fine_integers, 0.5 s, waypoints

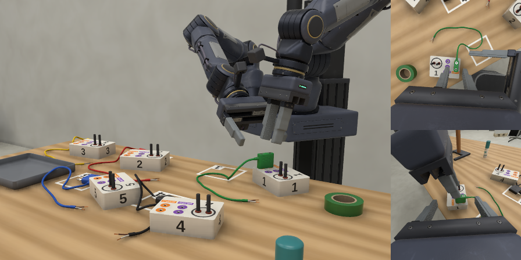R 368 480 86, -1 88 -47, 100 0 0, 92. L 369 521 96, 26 0 -97, 1 -100 0, 32. Camera 785 1186 263, -35 -92 -20, -94 35 0
36799,47965,8553,-15585,-15613,-9283,9159,36851,52137,9649,-31117,-132,-4140,3153

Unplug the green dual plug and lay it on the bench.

36828,48984,6726,-15589,-15613,-9283,9159,37093,52074,8513,-31152,-154,-4126,3153
